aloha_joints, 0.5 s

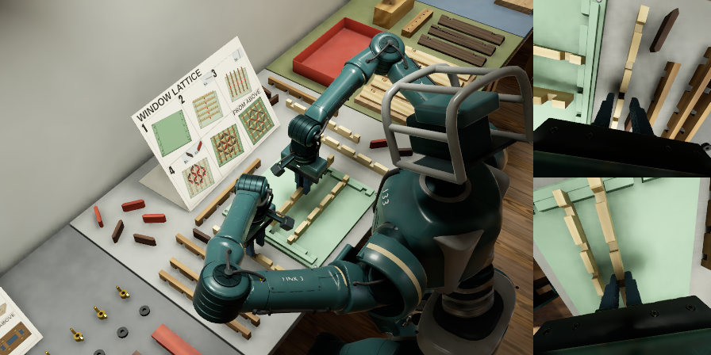R joints 113 16 -104 107 -71 79 -3, 370 -11 70, 0 -4 -100, 100 -2 0, 12. L joints 123 51 -120 124 -75 77 -115, 365 202 54, -1 0 -100, 2 100 0, 28. Torso joints 249. Base. Camera -140 805 1161, 41 -53 -74, -80 -60 -1
[2.144, 0.898, -2.097, 2.173, -1.309, 1.339, -2.009, 0.26, 1.975, 0.273, -1.819, 1.865, -1.232, 1.386, -0.048, 0.11, 0.249, 0.000, 0.000, 0.000]

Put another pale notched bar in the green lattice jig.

[2.066, 0.898, -2.131, 2.187, -1.406, 1.269, -1.982, 0.26, 1.920, 0.254, -1.857, 1.869, -1.291, 1.334, -0.026, 0.00, 0.249, 0.000, 0.000, 0.000]
